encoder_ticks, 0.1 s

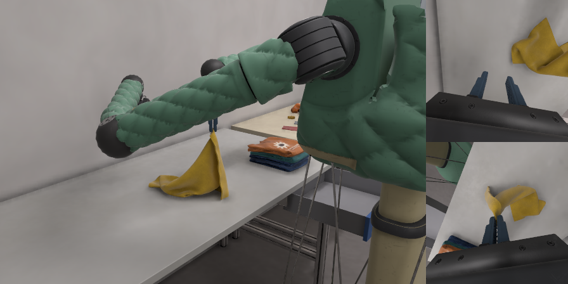R joints 81 30 -94 124 78 -87 -42, 563 19 1066, 0 0 -100, 70 72 0, 4. L joints 60 29 -63 86 62 -98 -42, 871 135 994, 0 0 -100, -100 0 0, 40. Torso joints 840. Base. Camera -353 1113 1473, 61 -73 -31, -77 -64 0
2967,2390,982,3456,2938,1053,1573,4,2727,2382,1336,3021,2755,936,1569,40,840,0,0,2048

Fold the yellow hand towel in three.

2963,2390,980,3457,2934,1053,1581,4,2725,2379,1335,3020,2752,938,1570,40,840,0,0,2048
